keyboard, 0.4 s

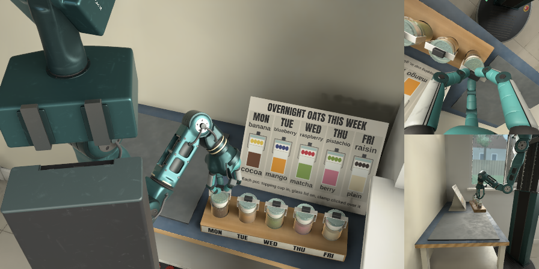R 35 1054 866, -1 100 0, -96 -1 27, 12, tips 0 -13 153, 14 8 152, -13 7 152. Base. Camera 2012, -2 70 72, 100 2 0

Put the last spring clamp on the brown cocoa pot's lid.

> f10 x12 index -2 -1 -1
